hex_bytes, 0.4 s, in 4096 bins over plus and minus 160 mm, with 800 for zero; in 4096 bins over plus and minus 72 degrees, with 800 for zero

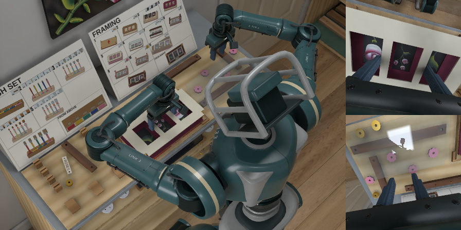R 218 1459 1253, -1 100 0, -74 -1 -67, 37. L 12 1517 987, 0 100 1, -74 0 -67, 96. Base. Camera 1588, 3 83 55, 100 -3 0

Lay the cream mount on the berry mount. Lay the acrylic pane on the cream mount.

800800800800800800A9E80A7ED83F8258248023D0800800800
